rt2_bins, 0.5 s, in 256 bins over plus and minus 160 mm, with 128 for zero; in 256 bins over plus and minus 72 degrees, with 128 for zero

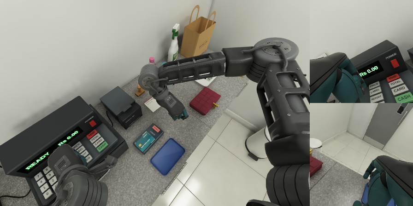R 394 -318 1028, 5 -17 -98, -99 -13 -3, 36, tips 15 12 112, 15 82 113, 6 44 74, -10 40 66. L 469 75 1089, 34 0 -94, -91 -25 -33, 0, tips 21 -44 81, 17 -48 125, 6 -43 74, -10 -40 66. Base. Head -41 56. Camera 214 -46 1569, 42 -36 -83, -65 -76 0

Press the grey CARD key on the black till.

0 128 126 128 128 128 128 158 128 128 128 128 128 128 128 128 128 128 128 128 146 84 95 128 127 128 255 128 128 128 128 128 128 128 128 128 128 128 128 128 128 128 128 128
